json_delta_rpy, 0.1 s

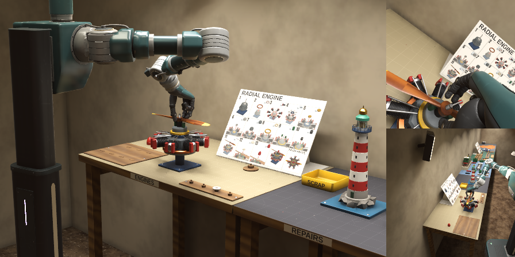R 466 -203 997, 2 3 -100, 95 -30 1, 35, tips 15 22 124, 24 72 125, 6 72 125, -10 40 66, -22 39 60. Base. Camera -1374 -1299 1433, 85 48 -22, 49 -87 0

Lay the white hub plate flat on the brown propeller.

{"arm": {"position": {"x": -3.3, "y": -4.5, "z": 16.3}, "rotation": {"roll": -0.2, "pitch": 0.5, "yaw": -2.5}, "grip": 0.40}}
